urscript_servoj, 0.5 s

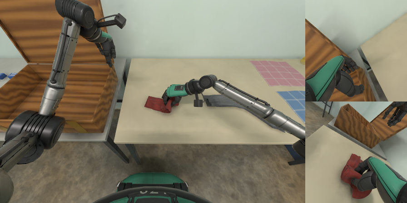R joints 49 47 -57 100 84 -52 -37, 484 -86 811, 3 12 -99, 32 94 12, 6, tips 16 37 124, 21 59 126, 4 58 125, -13 52 121, -28 52 109. L joints 53 21 -22 102 21 -103 27, 585 182 1005, 0 1 -100, -100 -6 0, 51, tips 15 -14 124, 21 -79 125, 4 -80 125, -12 -80 121, -27 -82 109. Torso joints 241. Base. Head 0 45. Camera 135 0 1285, 61 0 -79, 0 -100 0
servoj([0.8604, 0.8260, -0.9956, 1.7434, 1.4685, -0.9072, -0.6416]) # right
rq_move(238) # right
set_thumb([0.016, 0.037, 0.124]) # right
set_index([0.021, 0.059, 0.126]) # right
set_middle([0.004, 0.058, 0.125]) # right
set_ring([-0.013, 0.052, 0.121]) # right
set_little([-0.028, 0.052, 0.109]) # right
servoj([0.9297, 0.3703, -0.3787, 1.7838, 0.3725, -1.8005, 0.4745]) # left
rq_move(120) # left
set_thumb([0.015, -0.014, 0.124]) # left
set_index([0.021, -0.079, 0.125]) # left
set_middle([0.004, -0.080, 0.125]) # left
set_ring([-0.012, -0.080, 0.121]) # left
set_little([-0.027, -0.082, 0.109]) # left
set_torso([0.241])
set_base([0.000, 0.000, 0.0000])
set_head([0.0013, 0.7862])

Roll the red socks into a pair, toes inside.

servoj([0.9151, 0.8508, -1.0153, 1.7487, 1.4367, -1.0268, -0.6086]) # right
rq_move(254) # right
set_thumb([0.022, 0.081, 0.098]) # right
set_index([0.019, 0.033, 0.113]) # right
set_middle([0.005, 0.045, 0.119]) # right
set_ring([-0.011, 0.047, 0.119]) # right
set_little([-0.028, 0.053, 0.109]) # right
set_index([0.021, -0.080, 0.125]) # left
set_middle([0.004, -0.081, 0.125]) # left
set_ring([-0.013, -0.080, 0.121]) # left
